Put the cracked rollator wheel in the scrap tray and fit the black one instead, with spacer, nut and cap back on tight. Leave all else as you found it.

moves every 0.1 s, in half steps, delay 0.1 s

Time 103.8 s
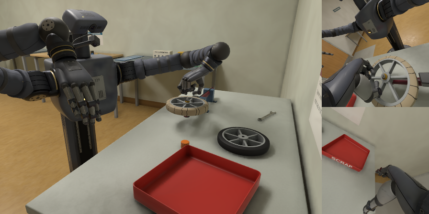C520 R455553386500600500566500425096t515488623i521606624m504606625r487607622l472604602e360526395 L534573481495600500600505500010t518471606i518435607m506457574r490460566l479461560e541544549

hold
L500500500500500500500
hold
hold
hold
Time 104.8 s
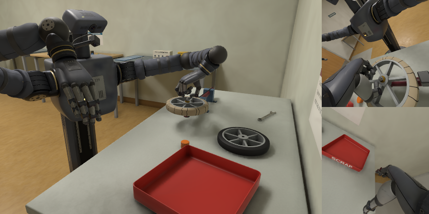C520 R455552386500600500566500425096t515488623i521606624m504606625r487607622l472604602e360526395 L533576483495600500600505497010t518471606i518435607m506457574r490460566l479461560e541545551

L502520508
L500516502
L500510500t499496500i500504500
hold
L500502500t500496500i501505500
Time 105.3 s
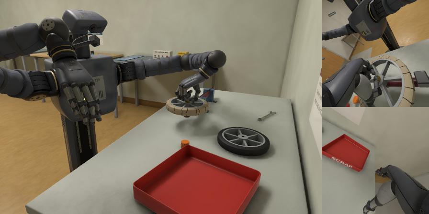C520 R455552386500600500566500425096t515488623i521606624m504606625r487607622l472604602e360526395 L533580485495600500600505498007t517469606i518437608m506457574r490460566l479461560e541547554

Lt500502500i500505500
Li500505500
Li500505500
Li500501500
Lt500497499i500502499r500500499l500500499
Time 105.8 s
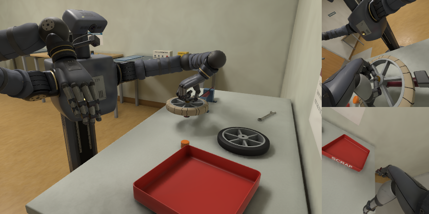C520 R455552386500600500566500425096t515488623i521606624m504606625r487607622l472604602e360526395 L533580485495600500600505498005t517470606i518443608m506457574r490460566l479461560e542547554

Lt501495498i501503497m500500497r500500497l501500497
Lt501494498i501505497
L500498500500496500500m500500497r500500497l501499497
L500498500500484500500t500495498i501507497m500500497r500500497l501500497
L500500502500466500500m500500497l501500498
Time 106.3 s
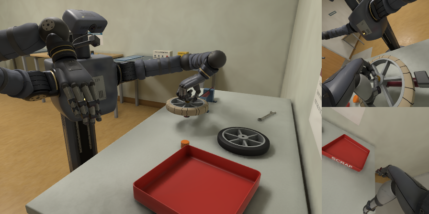C520 R455553386500600500566500425096t515488623i521606624m504606625r487607622l472604602e360526395 L533580485495600500600505503002t518467606i518443608m507457570r490460562l479460556e541547555

L500500502500440500500m500500497r500500497l500500498
L502500502500416500500m500500497l500500498e482508579
L502500502500400500500
L500500504500394500500i501506497m500500497r500499497l500499498
L500500504498392500500
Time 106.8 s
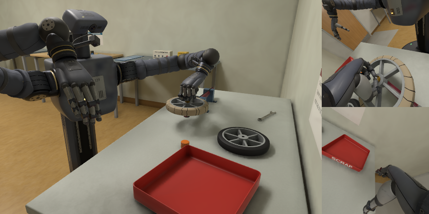C520 R455552386500600500566500425096t515488623i521606624m504606625r487607622l472604602e360526395 L534580485496600497575504566002t517466606i518443608m507457566r490460559l479461553e538549571

L500500504498392500500
L498500504500398500500m500499498r500499499l500499499
L496500502500404500500
L496502502498406500500
L496502502498406500500m500499500r499499499
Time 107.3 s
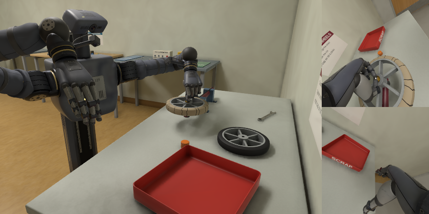C520 R455552386500600500566500425096t515488623i521606624m504606625r487607622l472604602e360526395 L534580485501600495479505598002t516466606i518442608m507456563r490458557l478459551e530553589

L496500502500406500500e511476475
L494500500502404500500
L494500500502400498500
L494500500502396498500
L494500500502392500500e533444387
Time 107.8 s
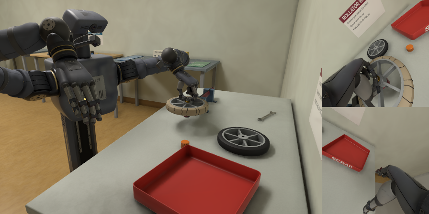C520 R455552386500600500566500425096t515488623i521606624m504606625r487607622l472604602e360525395 L534580486504600497414504550002t517466606i518442608m507455563r490458556l478459551e534547579

L494502498502392500500e518430381
L494502498502392498500e499412386
L494500498504392498500t502496499i502508496r500499500l500499500e479398397
L494498498504394498500e464396408
L494498498504398498500e454404420
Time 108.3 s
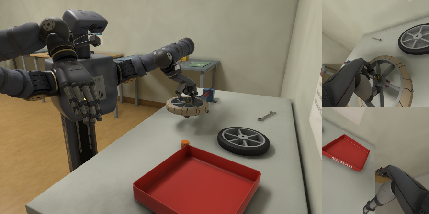C520 R455553386500600500566500425096t515488623i521606624m504606625r487607622l472604602e361526395 L533580486503600502412504453002t517465605i519442608m507455563r490457556l478458551e536527550

L496498498502408498500e451420434
L498498498500432500500
L498498498500458500500t500498499i500506497e489486475
L498500500502480500500t500499500i500502499
Lt500501500i500499500
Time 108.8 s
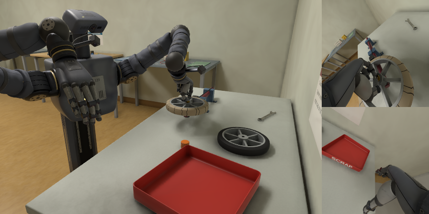C520 R455552386500600500566500425096t515488623i521606624m504606625r487607622l472604602e360525395 L533580486502600504458505409002t517465606i519442608m507455563r490457556l478458551e528511536

Lt500503501i500497500
Lt500504500i500497499
L500500500i500497500
Lt500501500i500498500
Li500498500m500501503r500501502l500501502
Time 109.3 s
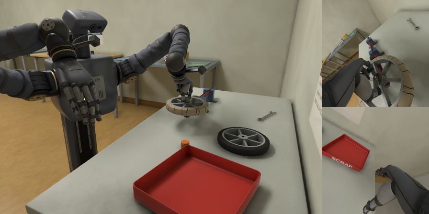C520 R455552386500600500566500425096t515488623i521606624m504606625r487607622l472604602e360526395 L533580486502600505458505409008t517469606i519438608m507455563r490457556l478458551e528511536

Li499499499m500500506r500502504
Lm500500506r500502507l501502505
Lm500500506l501501503
Lm500501505l501502504
Lm500501504r500500502l501502503
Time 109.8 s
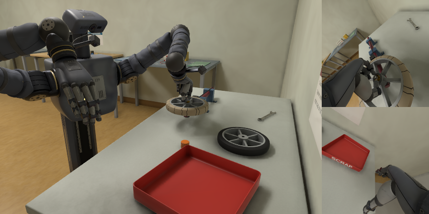C520 R455552386500600500566500425096t515488623i521606624m504606625r487607622l472604602e360526395 L533580486502600505458505409008t517469606i518436608m507456571r490459563l478460556e528511536

L500500500500504500500r500500502l501501503
L500500500500516500500r500500502
L500500500500536500500
L500500500498564500500
L498498500498586500500
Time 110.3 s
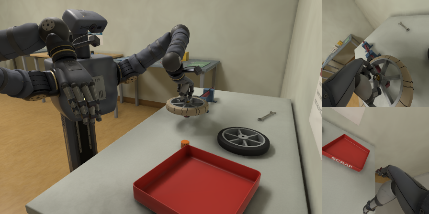C520 R455553386500600500566500425096t515488623i521606624m504606625r487607622l472604602e360526395 L533580486503600504434505425008t517469606i518436608m507457574r490459566l479461559e528511540

L498498500500598500500e505508572
L500500500500602500500
L500500500500604500500
L500500500500604500500e519578613
L500500500500604500500
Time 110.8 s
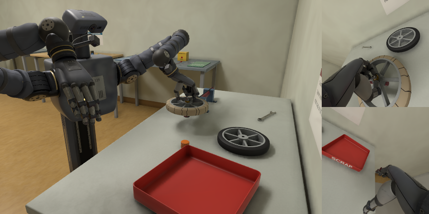C520 R455552386500600500566500425096t515488623i521606624m504606625r487607622l472604602e360526395 L533580486505600500400505502008t517469606i518436608m507457574r490459566l479461559e531517559

L500500502500604500500e503616610
L500500502498600500500
L502502502498596500500
L502500500500592500500
L502500498500588500500
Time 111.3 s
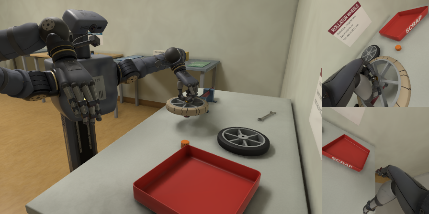C520 R455552386500600500566500425096t515488623i521606624m504606625r487607622l472604602e360526395 L533580486503600496444505583008t517469606i518436608m507457574r490459566l479461559e530544586

L502500498500588502500
L502500500500588502500
L502500500498588500500
L500500498498592500500
L500500498500596500500
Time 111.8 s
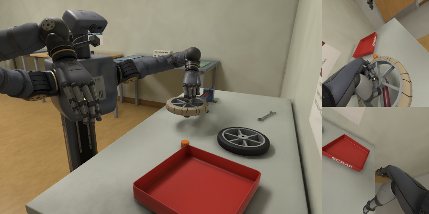C520 R455552386500600500566500425096t515488623i521606624m504606625r487607622l472604602e360526395 L533580486499600495524505597008t517469606i518436608m507457574r490459566l479461559e530549588

L500500498500600500500e529462431
L500500496500602500500
L500500496500600500500
L500502498500592500500e522476413
L500500498500568500500
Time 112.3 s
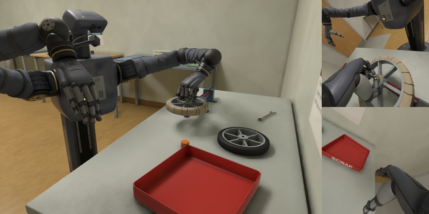C520 R455552386500600500566500425096t515488623i521606624m504606625r487607622l472604602e360526395 L533580485495600498593506537008t517469606i518436608m507457574r490459566l479461559e537541568

L498500498500544500500i500504500
L498500500500522500500i500505500
L500500502i500505500
Li500505500
Li500505500
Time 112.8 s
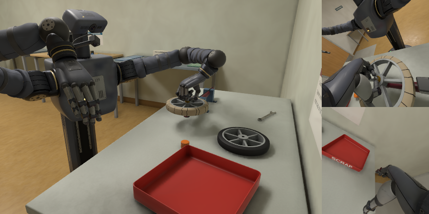C520 R455552386500600500566500425096t515488623i521606624m504606625r487607622l472604602e360526395 L533580485494600499599506510005t517469606i518441608m507457574r490459566l479461559e539538558

Li500505500
Lt500498500i500501499
Lt501496498i501503497m500500498r500500498l500499499
Lt501493497i501505496m500500497r500500497l500500497
Lt501495498m500500497
Lm500500497r500500497l501500497
Lt500498499i501504498m500500497r500500497
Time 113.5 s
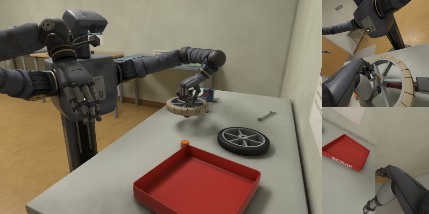C520 R455552386500600500566500425096t515488623i521606624m504606625r487607622l472604602e360526395 L533580485494600500599506510002t518467606i518443608m507456571r490459563l479461557e539538558

Lt500499499m500500497l501499498
Lm500500497r500499498l500499498
Lt500498499m500499498r500499498
L500500502500498500500i500504499
L500500502500486500500
L500500500500468498500i501505498
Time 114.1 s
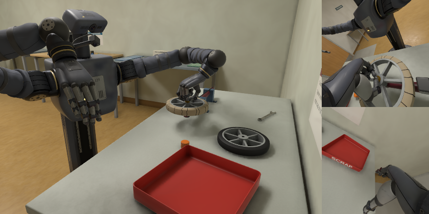C520 R455552386500600500566500425096t515488623i521606624m504606625r487607622l472604602e360526395 L533580485494600500599506510002t518467606i519443608m507456566r490459559l479460553e539538558

L500500502500442498500t500497498i501505497m500500499r500499499l500499499e487508557
L502502502500418500500m500500498r500499498
L502500502500404500500
L500500504498398500500t500496498i501506497m500500498r500499498l500500499
L500500504498398500500e466530582
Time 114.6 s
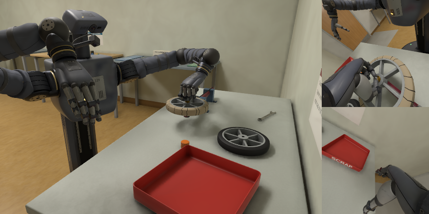C520 R455552386500600500566500425096t515488623i521606624m504606625r487607622l472604602e360526396 L534580485496600498576504565002t517467606i518443608m507455564r490458558l478459552e536542574

L498500504500402500500t501495497i502507496l500499499
L498500502500406500500
L498500502498408500500i501507496
L496500502498408500500
L496500502500408500500
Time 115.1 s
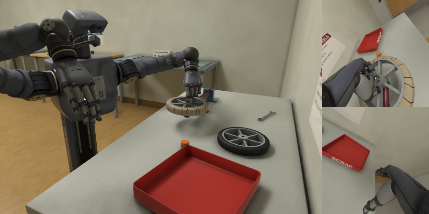C520 R455552386500600500566500425096t515488623i521606624m504606625r487607622l472604602e360526395 L534580485500600495485505599002t517466606i519442608m507455563r490457556l478458551e529550590

L496500502502408498500
L496498500502406498500e518440453
L496498500500402498500
L496498500500398498500
L496498500502396500500e517412391
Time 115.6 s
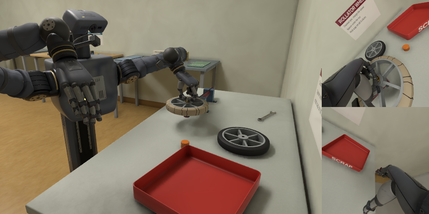C520 R455552386500600500566500425096t515488623i521606624m504606625r487607622l472604602e361526396 L534580486504600497413505549001t517465605i518442608m507455563r490457556l478458551e533535575

L496498500502396498500
L496498500502394498500e500432380
L496500498502394498500e485432389
L496500498502396500500e471432399
L496498498502400500500e472448415
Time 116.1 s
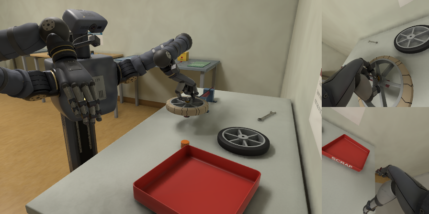C520 R455553386500600500566500425096t515488623i521606624m504606625r487607622l472604602e360526395 L534580486504600501407504463001t517465605i518442608m507455563r490457556l478458551e533519551

L496498498502408500500t501497499m500499499e471458429
L496498498502430500500
L496498498502454500500t501498499i501506497e489490471
L498498498502478500500t500499500i500502499m500501501
Lt500501500i500499500
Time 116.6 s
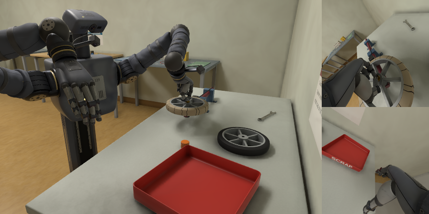C520 R455553386500600500566500425096t515488623i521606624m504606625r487607622l472604602e360526395 L533580486502600504456505410002t517465605i518442608m507455562r490457556l478458551e527510536

Lt500502500i500498500
L498500500500500500500t500504500i500497499
Lt500504500i500497499
Lt500501500
Li500498500m500500502r500501502l500501501
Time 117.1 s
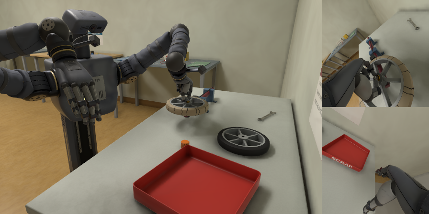C520 R455552386500600500566500425096t515488623i521606624m504606625r487607622l472604602e360526396 L533580486502600505458505409007t517469606i518438608m507456563r490457556l478458551e527510536

Lt500500501m500500506r500500504l501502505
Lm500501507r500501504l500501503
Lm499501507l501502505
Lm499500505r500503504l500501504
Lr500502504
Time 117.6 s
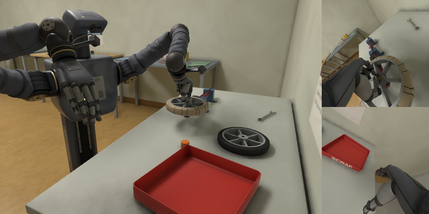C520 R455552386500600500566500425096t515488623i521606624m504606625r487607622l472604602e360526396 L533580486502600505458505409008t517470606i518436608m507457571r490458561l478460555e527510536

L500500500500502500500l500500502
L500500500500514500500r500500502
L500500500500532500500m500500501r500500502
L500500500500558500500
L500500500500582500500
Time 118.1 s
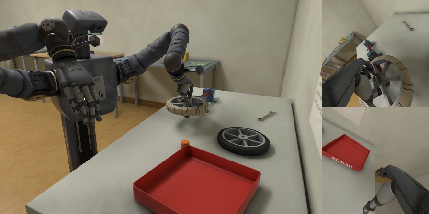C520 R455553386500600500566500425096t515488623i521606624m504606625r487607622l472604602e360526396 L533580486503600504443505418009t517470607i518436608m506456574r490460566l478461559e527510539

L500498500498596500500e505508570
L500498500498602500500
L498500502500604500500
L498500500500604500500e521574611
L500500500500604500500e521608615
